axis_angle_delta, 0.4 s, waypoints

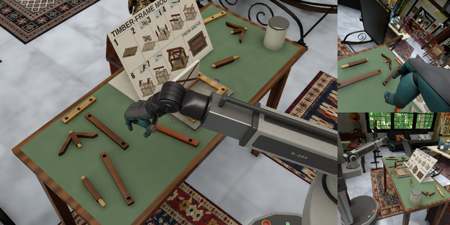R 709 143 217, -1 2 -100, 100 -2 -1, 21, tips 15 19 122, 15 75 123, 6 36 87, -8 32 78, -18 32 71. Base. Camera 311 738 1188, 27 -57 -78, -90 -44 0

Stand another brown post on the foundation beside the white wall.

position: 2.6 9.0 -2.7; rotation: -0.21 -0.11 0.97 26.2; gripper: 2.1; thumb: 0.0 0.0 0.0; index: 0.0 0.0 0.0; middle: 0.0 0.0 0.0; ring: 0.0 0.0 0.0; little: 0.1 0.0 0.0
